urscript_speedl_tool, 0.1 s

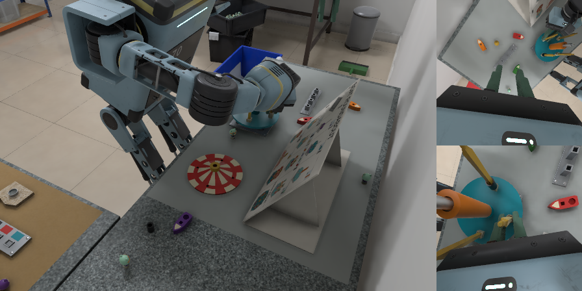R 187 681 952, -2 87 49, 100 0 3, 16. L 359 422 1106, 1 97 -25, -100 0 -3, 30. Base. Camera 1549, 0 66 75, 100 0 0

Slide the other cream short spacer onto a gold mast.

speedl(in_tool([0.000, 0.000, 0.000, 0.00, 0.00, 0.00]), a=5) # right
rq_move(254) # right
speedl(in_tool([0.000, 0.000, 0.000, 0.00, 0.00, 0.00]), a=5) # left
rq_move(184) # left
set_base([0.000, 0.000, 0.00])
